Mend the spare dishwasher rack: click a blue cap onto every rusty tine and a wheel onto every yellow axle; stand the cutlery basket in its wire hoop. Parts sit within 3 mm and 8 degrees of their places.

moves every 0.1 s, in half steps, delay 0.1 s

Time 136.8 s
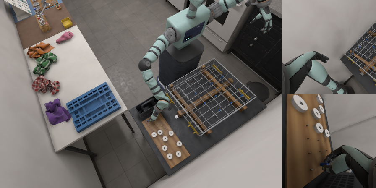C563 R492802347470594517452500412005t513531604i520548605m505548605e484720415 L659684446500600500448500586081t513510603i518411604m503410605e681668527

R503472504
R507448505m500498499
R525432513500494500500e492464510 Le498500498
R549426521500488500500
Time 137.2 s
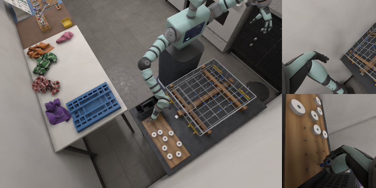C563 R493795347470594516452500412004t513531604i520547605m505548605e482715417 L659684446500600500448500586081t513510603i518411604m503410605e681668527

R571430529500486500500
R584438534500482500500
R591442535500480500500
R591444535502480500500
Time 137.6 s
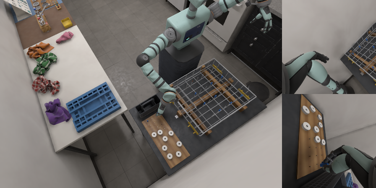C563 R506783352469594512462500407004t513531604i520547605m505548605e481711419 L659684446500600500448500586081t513510603i518411604m503410605e681668527

R591444535502480500500
R591444537500480500500
R593442537500480500500
R591444537502480500500
